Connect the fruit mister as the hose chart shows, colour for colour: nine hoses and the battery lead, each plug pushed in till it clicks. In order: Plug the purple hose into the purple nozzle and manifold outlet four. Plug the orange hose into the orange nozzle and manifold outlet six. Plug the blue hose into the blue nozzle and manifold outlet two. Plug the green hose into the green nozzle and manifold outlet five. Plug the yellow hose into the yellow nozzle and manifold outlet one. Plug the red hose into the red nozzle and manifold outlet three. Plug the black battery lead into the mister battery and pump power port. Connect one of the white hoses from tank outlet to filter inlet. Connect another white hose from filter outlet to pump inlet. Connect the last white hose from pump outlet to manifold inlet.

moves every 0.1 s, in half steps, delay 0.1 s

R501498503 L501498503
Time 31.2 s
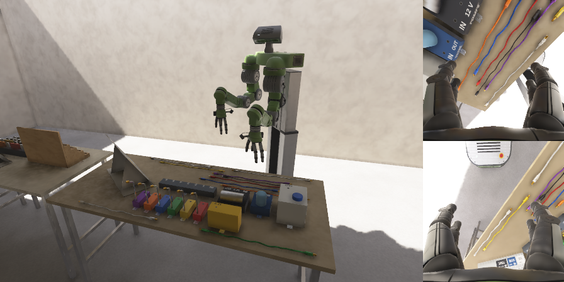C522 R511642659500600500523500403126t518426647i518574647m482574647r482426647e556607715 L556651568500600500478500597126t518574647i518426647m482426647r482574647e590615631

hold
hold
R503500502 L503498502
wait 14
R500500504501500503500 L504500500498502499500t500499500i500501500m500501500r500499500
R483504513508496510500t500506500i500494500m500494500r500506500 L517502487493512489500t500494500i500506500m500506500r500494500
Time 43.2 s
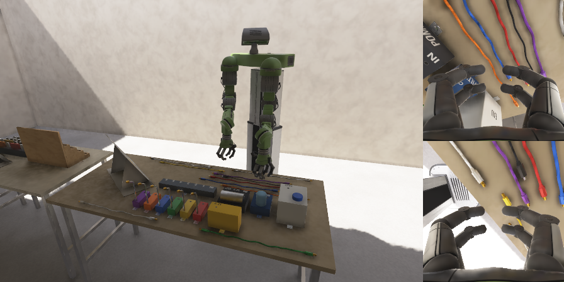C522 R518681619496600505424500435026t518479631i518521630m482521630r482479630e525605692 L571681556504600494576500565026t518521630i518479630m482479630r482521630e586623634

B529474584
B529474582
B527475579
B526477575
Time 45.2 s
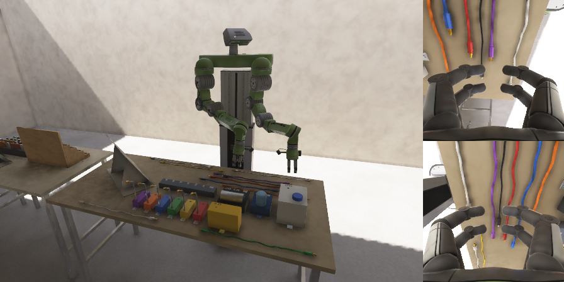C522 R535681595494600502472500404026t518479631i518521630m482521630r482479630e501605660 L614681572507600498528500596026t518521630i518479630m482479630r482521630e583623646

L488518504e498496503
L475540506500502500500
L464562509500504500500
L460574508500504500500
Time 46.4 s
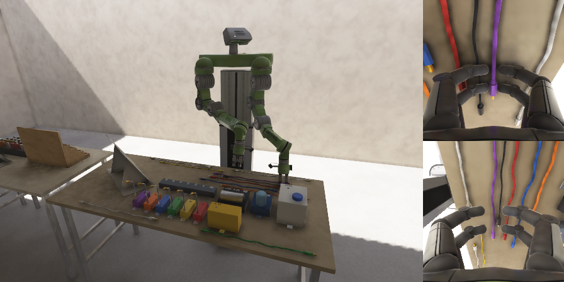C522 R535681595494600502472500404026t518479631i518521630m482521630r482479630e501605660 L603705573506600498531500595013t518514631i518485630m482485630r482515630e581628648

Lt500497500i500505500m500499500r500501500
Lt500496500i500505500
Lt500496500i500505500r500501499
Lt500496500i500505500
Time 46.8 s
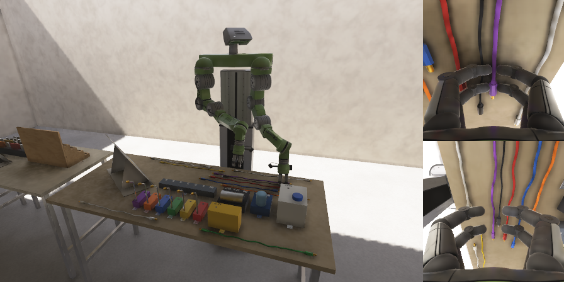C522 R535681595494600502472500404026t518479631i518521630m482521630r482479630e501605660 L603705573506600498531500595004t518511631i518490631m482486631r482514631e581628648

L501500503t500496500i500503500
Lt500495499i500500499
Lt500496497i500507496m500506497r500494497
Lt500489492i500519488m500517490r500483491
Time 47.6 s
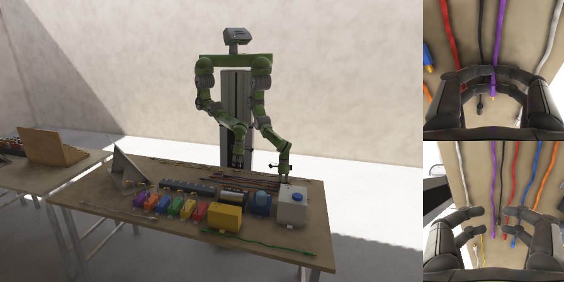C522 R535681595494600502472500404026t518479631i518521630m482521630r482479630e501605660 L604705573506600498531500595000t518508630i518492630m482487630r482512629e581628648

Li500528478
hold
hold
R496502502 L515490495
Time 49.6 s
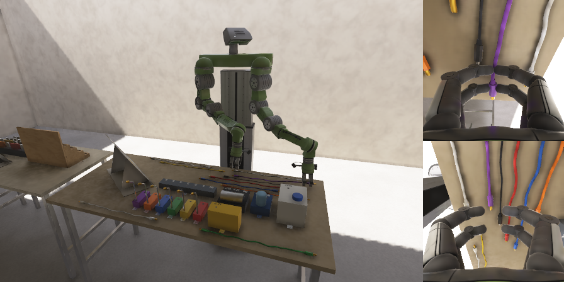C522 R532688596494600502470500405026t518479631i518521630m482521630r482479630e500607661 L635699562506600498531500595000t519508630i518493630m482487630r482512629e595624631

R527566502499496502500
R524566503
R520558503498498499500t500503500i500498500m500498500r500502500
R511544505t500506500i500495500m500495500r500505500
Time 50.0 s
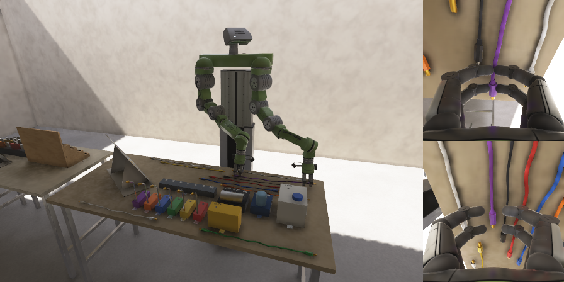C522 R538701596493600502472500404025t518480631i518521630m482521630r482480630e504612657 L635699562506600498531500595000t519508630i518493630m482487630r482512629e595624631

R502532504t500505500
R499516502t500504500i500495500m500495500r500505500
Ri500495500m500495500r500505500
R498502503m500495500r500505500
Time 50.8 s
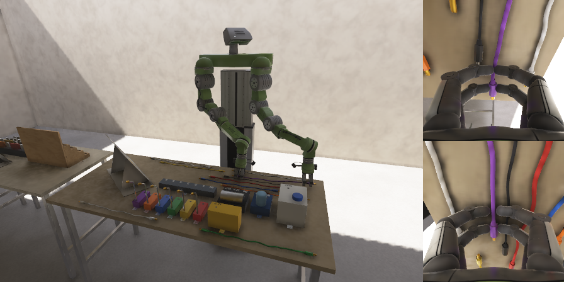C522 R538705596493600501472500404007t518488630i518511630m482515631r482486631e505613656 L635699562506600498531500595000t519508630i518493630m482487630r482512629e595624631

Rt500503501i500496501
Rt500504500i500495500
Rt500504500i500494500
Rt500504500i500499500
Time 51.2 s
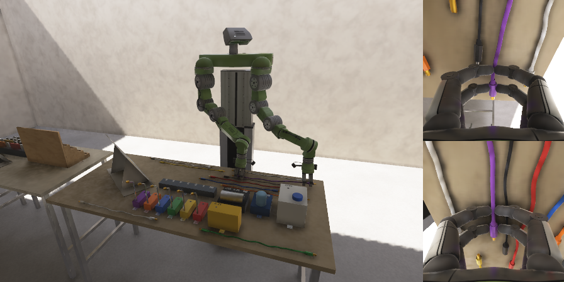C522 R538705596494600501472499404002t518491631i518509631m482515631r482485631e505613656 L635699562506600498531500595000t519508630i518493630m482487630r482512629e595624631

Rt500503497i500493496m500494497r500506497
Rt500510492i500482488m500482490r500518490
Rt500516487i500473479m500474482r500526482
Rt500518486i500472477m500473480r500526480e498518508
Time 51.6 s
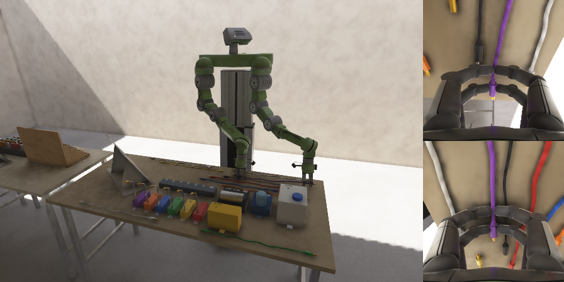C522 R538705596494600501472499404001t518492630i518508630m482512630r482488629e505614656 L635699562506600498531500595000t519508630i518493630m482487630r482512629e595624631

R497500505i500473478
hold
Rr500527481
hold
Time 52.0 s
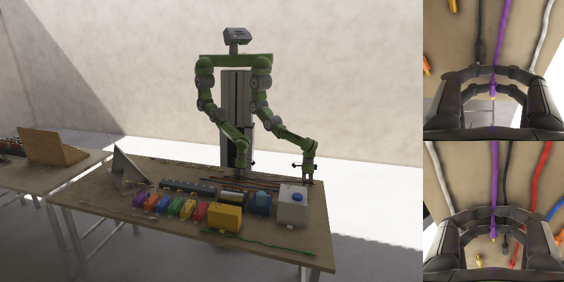C522 R538705596493600501472500404000t518492630i518508630m482512629r482487629e504615657 L635699562506600498531500595000t519508630i518493630m482487630r482512629e595624631

hold
R502480501e499502502 L493478503
R502460497 L485456502
R496440484 L468440495495498501500
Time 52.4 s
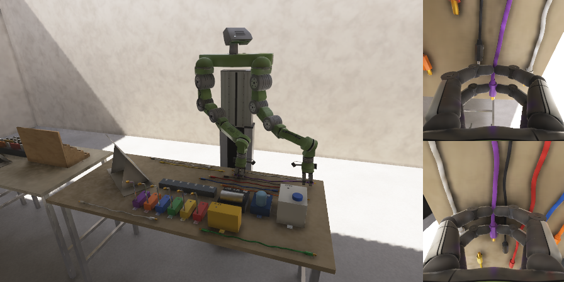C522 R539701596493600502472500404000t518492630i518508630m482512629r482488629e504615657 L634695562506600497531500595000t519508630i518493630m482487630r482512629e594623632

R481432470 L447440487490496505500
R459432452 L423446469477492512500
R438438436 L405458456465488516500
R423442427 L393468449457482521500
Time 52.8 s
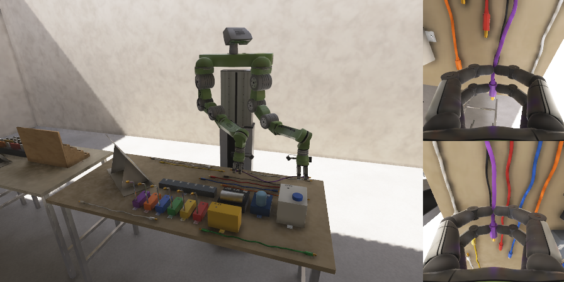C522 R531688586493600502472500404000t518492630i518508630m482512629r482488629e502609653 L619684556501598482525517595000t519507630i518493630m482487630r482512629e588622638

R415446425 L388470446455480524500
R409450430496508500500 L387472447452478529500
R404452435491518499500 L386470449450478533500
R402454442484532500500 L384472455449478537500
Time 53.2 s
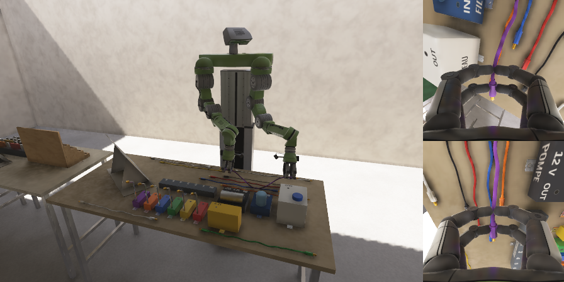C522 R513678571494600500466498406000t518492630i518508630m482512629r482488629e496604645 L596678543489586451504550586000t519507630i518493630m482487630r482512629e581625649

R398456448477544500500 L382472459450478540500i500528477
R397460454471552498500 L384474464451480543500
R397464458469554497500 L384474467453482546500
R395466464467554496500 L382476470455482550500
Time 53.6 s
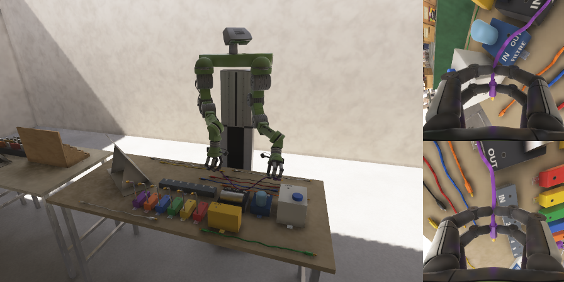C522 R491670559493598484436483425000t518492629i518508630m482512629r482488629e488604646 L572672534477560423475572564000t519507630i518492630m482487630r482512629e578630659

R395468469464554497500 L379478471461484553500
R397474477464552497500 L379478476464486555500
R397476481464552497500 L375476478469488558500
R395476488463550496500 L374476484475490560500
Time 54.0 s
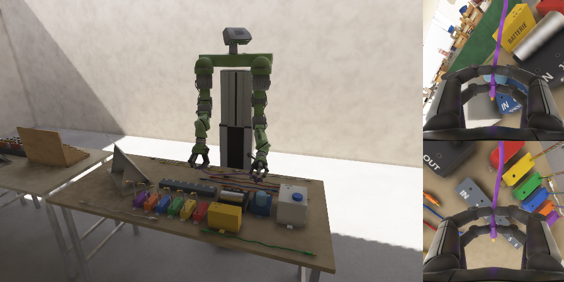C522 R469664553487592464413472460000t518493629i518508630m482512629r482488629e481607653 L546666527469528409441569541000t519507630i518492630m482487630r482512629e577634659

R393478491461550495500 L372474488481490559500
R389480498461550495500i500473478e481550535 L369476493489490557500t500482486
R387482504460548497500 L367474496497492555500
R386484510458546496500 L367480503502492550500
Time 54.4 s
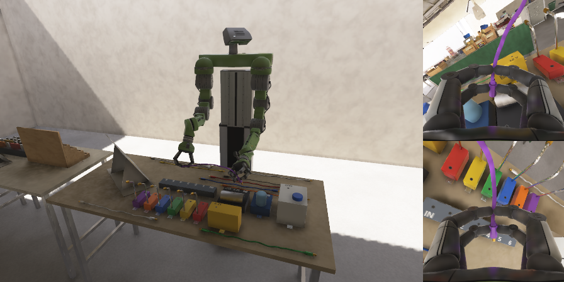C522 R446659551475581447404470501000t518493629i518508630m482512629r482488629e477615660 L520661525469507405415542531000t519507630i518492631m482487630r482512629e572634650

R384484514458546496500 L368484509508492545500
R387486516462542498500 L376492516509492538500
R398488518466536498500 L386496517510492534500
R412490517471530498500 L402502518509494527500
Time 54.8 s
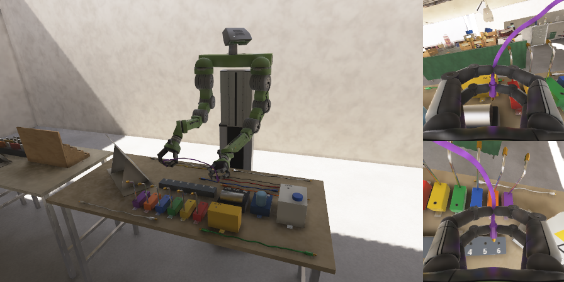C522 R425656553462568438408478532000t518493629i518508630m482512629r482488629e475618664 L497659526473504404405517527000t519507630i518492631m482487630r482512629e563631643

R425492515477524500500 L417502517508494521500
R441492513481518500500 L434502516505496515500
R456494511486514501500 L451502512504496512500
R477494507 L473502507
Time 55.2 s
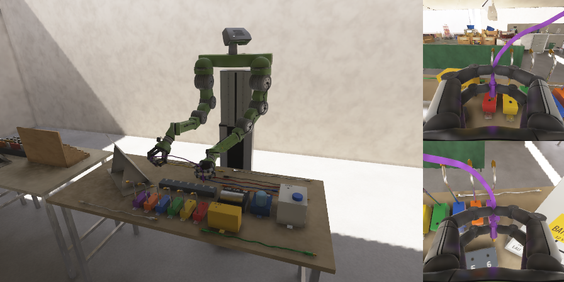C522 R408654555452558434415486551000t518493629i518508630m482512629r482488629e472621666 L479660529477505403403501523000t519507630i518492631m482487630r482512629e548628636

R495496504497504501500
L503498502
R503498502
hold
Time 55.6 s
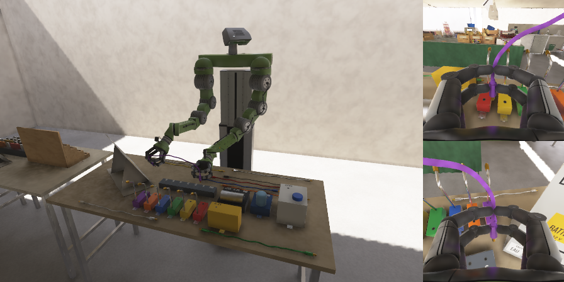C522 R407654556450557435416486552000t518493629i518508630m482512629r482488629e472621666 L478660530477505403403500523000t519507630i518492631m482487630r482512629e547627636

hold
L504500500
R504498500
L506498501
hold
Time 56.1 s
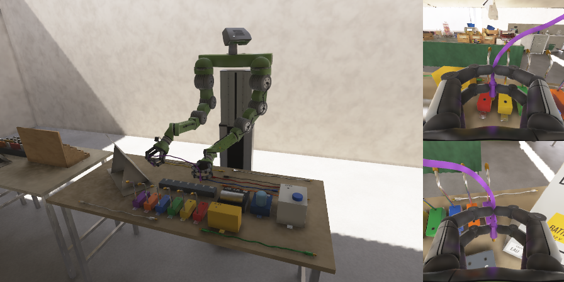C522 R407654555450557435416486552000t518493629i518508630m482512629r482488629e472621666 L478661530477505403403500523000t519507630i518492631m482487630r482512629e547628636

L504498500
hold
R502502501 L502502501
R502514501e499514497 L502514501e498514499
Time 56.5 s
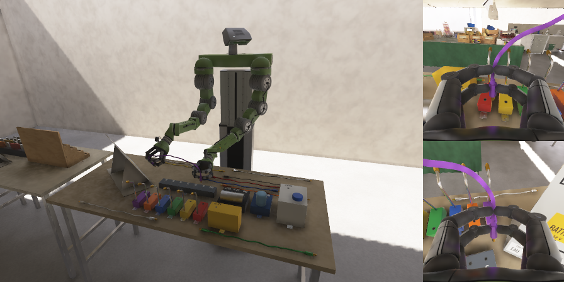C522 R407654555450557435416486552000t518493629i518508630m482512629r482488629e472621666 L478660529477505403403500523000t519507630i518492631m482487630r482512629e547628636

R502530501e499532497 L502530501e498532499
R503544502e499550497 L503546502e500548500
R502550501e499552497 L502552501e498552499
R502552501e499550497 L502552501e498550499
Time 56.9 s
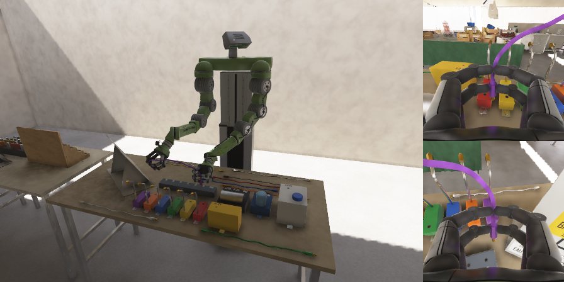C522 R407662555450557435416486552000t518493629i518508630m482512629r482488629e472627666 L478668530477505403403500523000t519507630i518492631m482487630r482512629e547633636

R502546501e499548497 L502544501e498548499
R503530502e499538497 L503532502e502538501
R503512502e499520497
hold
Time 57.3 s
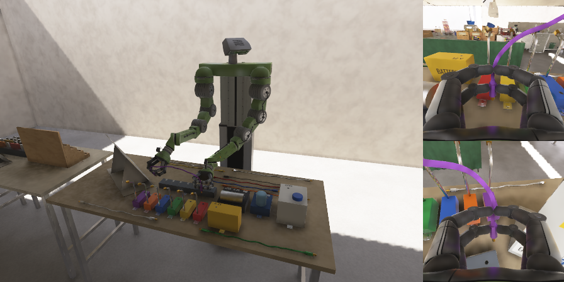C522 R407671555450557435416486552000t518493629i518508630m482512629r482488629e472638666 L478677529477505403403500523000t519507630i518492631m482487630r482512629e547644636

L501498503
R501500503
L502500501
hold
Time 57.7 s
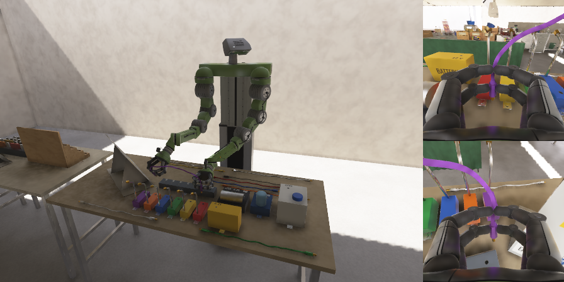C522 R407671555450557435416486552000t518493629i518508630m482512629r482488629e472637666 L478677530477505403403500523000t519507630i518492631m482487630r482512629e547644636

hold
hold
Re499488497 Le498502499
Re499476497 Le498504499
hold
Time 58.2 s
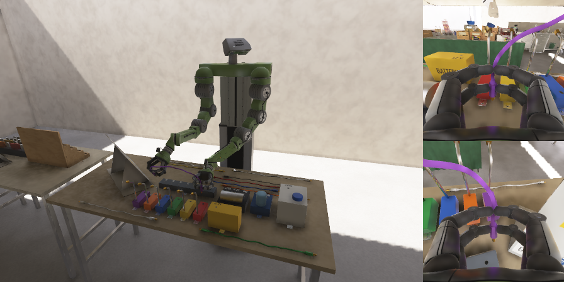C522 R407671555450557435416486552000t518493629i518508630m482512629r482488629e472635666 L478677529477505403403500523000t519507630i518492631m482487630r482512629e547644636

hold
R496502495483490501500 L485498510500508500500
R489504487463482503500 L465498516500514500500
R487508487453484509500 L445498525499524502500
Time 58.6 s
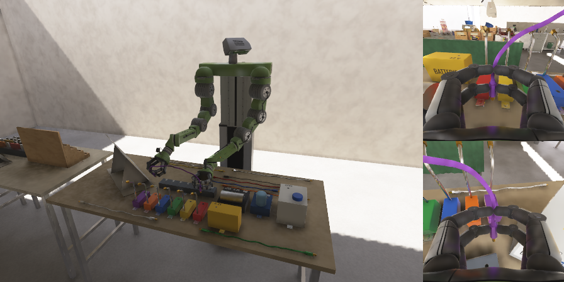C522 R406671553455549425413492548000t518493629i518508630m482512629r482488629e471637669 L474677531473505404404500527000t519507630i518492631m482487630r482512629e547644636

R486506489449492514500 L433500529499532502500
R486506489449504518500e495512497 L428500529500534500500e498506499
R483506485453512520500e489498472 L434498528500532500500e492502493
R482512475464516518500 L447496522500526500500
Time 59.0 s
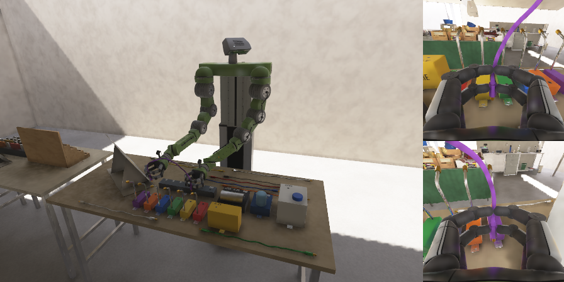C522 R403672550451516414413499550000t518493629i518508630m482512629r482488629e470640668 L460677537453505412412500547000t519507630i518492631m482487630r482512629e546645636

R474516470476516513500 L459500517502520501500
R472518469 L478498510
R477522472
R485520479
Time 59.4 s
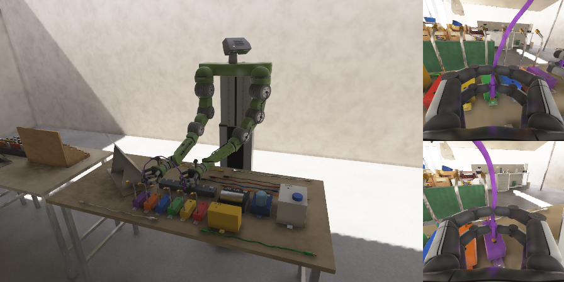C522 R397676543444503417417500556000t518493629i518508630m482512629r482488629e465640657 L453677539445505416416500555000t519507630i518492631m482487630r482512629e544645635

R493516489
R498508496
hold
hold
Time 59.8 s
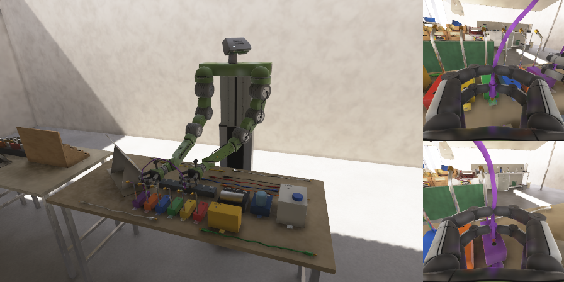C522 R395679542444504417417500556000t518493629i518508630m482512629r482488629e463640654 L454677539445505417416499555000t519507630i518492631m482487630r482512629e545645635

L502498501
hold
R503502499498502499500
R501508498
R501512498
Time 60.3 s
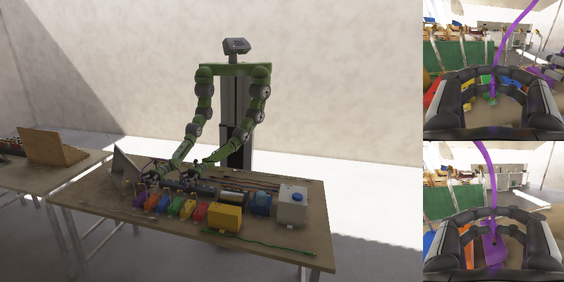C522 R395679541444503417417501556000t518493629i518508630m482512629r482488629e463640653 L454677539445505417416499555000t519507630i518492631m482487630r482512629e545645635

R500512500
R502512501
R502510501
R503514502
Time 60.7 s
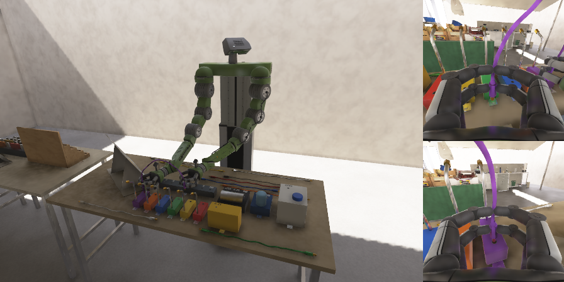C522 R395682541444503417417501556000t518493629i518508630m482512629r482488629e462640651 L454677539445505417416499555000t519507630i518492631m482487630r482512629e545645635

R502518504
R502524504m500474481
R502528504
R504532505
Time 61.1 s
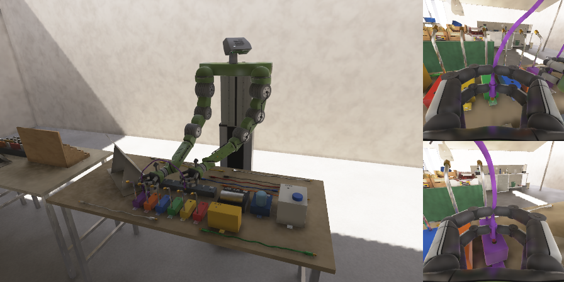C522 R395682541444502417417501556000t518493629i518508630m482511629r482488629e461640650 L454677539445505417416499555000t519507630i518492631m482487630r482512629e544645635

R504534505
R504536505
hold
hold
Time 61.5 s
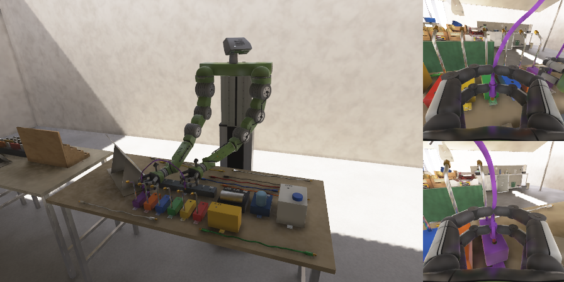C522 R395682540444502417417501556000t518493629i518508630m482511629r482488629e461640649 L454677539445505417416499555000t519507630i518492631m482487630r482512629e544645635

R506538506
R506538506505498499500
hold
R505538508
hold
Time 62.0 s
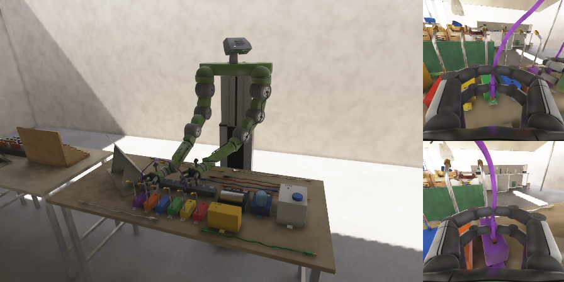C522 R395682540444502417417500556000t518493629i518508630m482511629r482488629e461640649 L454677539445505417416499555000t519507630i518492631m482487630r482512629e544645635

hold
R502508501
R504510505
R504500505
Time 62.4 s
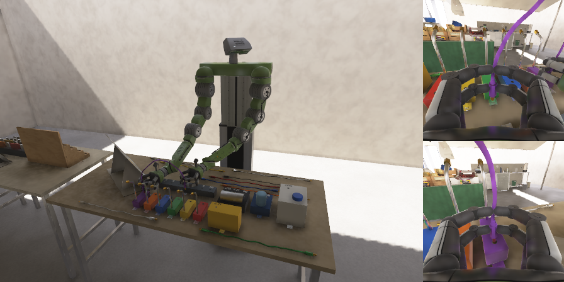C522 R395682540444504417417500556000t518493629i518508630m482511629r482488629e461640650 L454677539445505417416499555000t519507630i518492631m482487630r482512629e544645635

R506490506
R504488505
hold
hold
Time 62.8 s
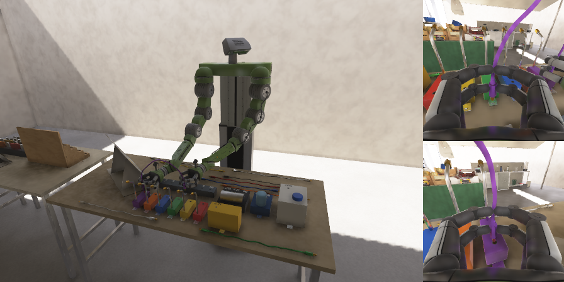C522 R395681541444504417417500556000t518493629i518508630m482511629r482488629e462640652 L454677539445505417416500555000t519507630i518492631m482487630r482512629e545645635

hold
hold
hold
R503500502
R502506504498500499500
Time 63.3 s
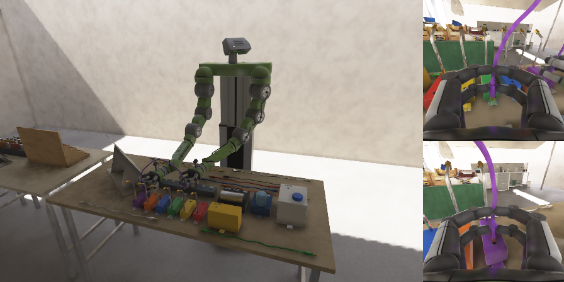C522 R395681541444504417417500556000t518493629i518508630m482511629r482488629e462640652 L453677539445505417416499555000t519507630i518492631m482487630r482512629e545645635

R501510503
R501512503
R501512503
R502516501
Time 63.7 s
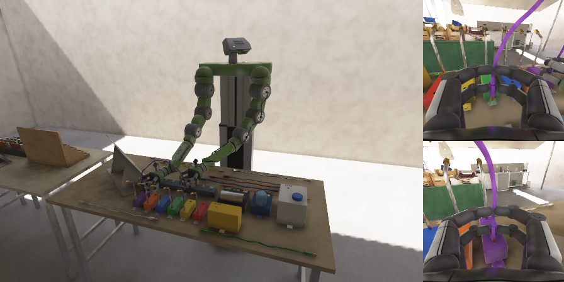C522 R395683541444504417417501556000t518493629i518508630m482511629r482488629e462641651 L454677539445505417416499555000t519507630i518492631m482487630r482512629e545645635

R502520501500500500500
R503522502
R502522501
R503526502
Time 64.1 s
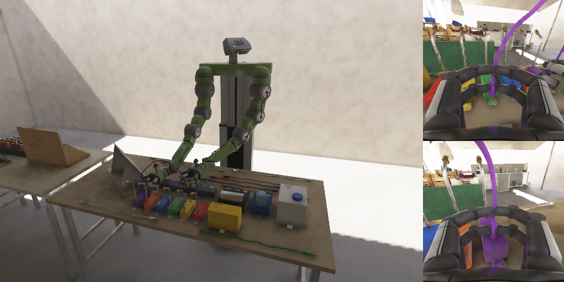C522 R395684541444503417417501556000t518493629i518508630m482511629r482488629e461640649 L454677539445505417416499555000t519507630i518492631m482487630r482512629e544645635

R502528504504498498500
R504532505
R503534507
hold
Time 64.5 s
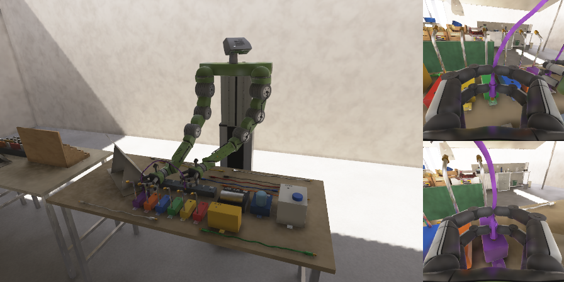C522 R395684541445503417417502555000t518493629i518508630m482511629r482488629e460640649 L454677539445505417416499555000t519507630i518492631m482487630r482512629e544645635

R505536508505498499500
hold
R505536508
hold
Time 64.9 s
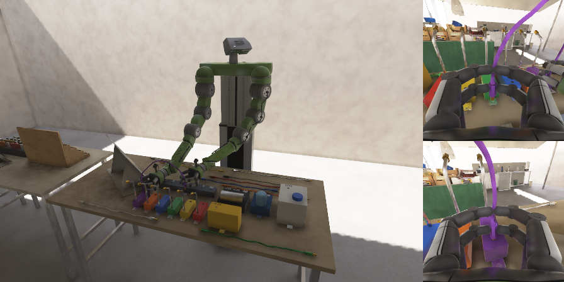C522 R395684541446504416416501554000t518493629i518508630m482511629r482488629e460640649 L454677539445505417416499555000t519507630i518492631m482487630r482512629e544645635

hold
R505538508
R505540508500500496500
R505542510
R505544510505500499500
R506544509508500502500
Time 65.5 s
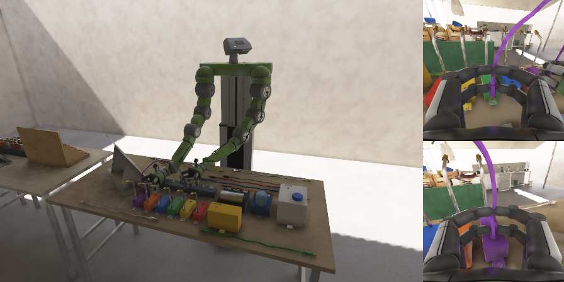C522 R395686541446504416416502554000t518493629i518508630m482511629r482488629e460641649 L454677539445505417416499555000t519507630i518492631m482487630r482512629e544645635

R505536508510500503500
R504538509
R504542509504500498500
R505544510500500496500
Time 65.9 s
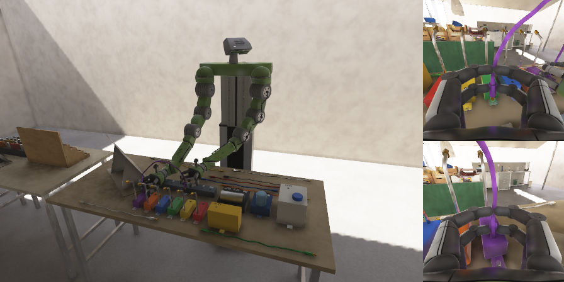C522 R395686541446504416416500554000t518493629i518508630m482511629r482488629e460641649 L454677539445505417416499555000t519507629i518492631m482487630r482512629e544645635

hold
R505546510504498498500
R505546510504498498500
hold
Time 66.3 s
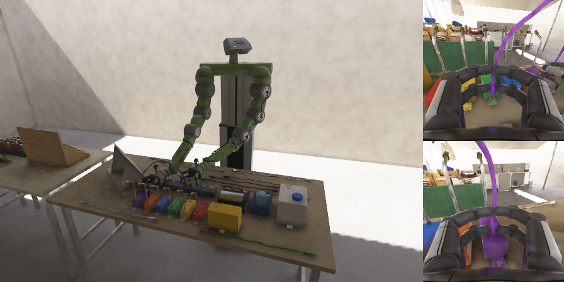C522 R395686541446503416416502554000t518493629i518508630m482511629r482488629e459641649 L454677540445505417416499555000t519507629i518492631m482487630r482512629e544645635

R504548512504500498500
hold
hold
R505542510t500516488i500473479
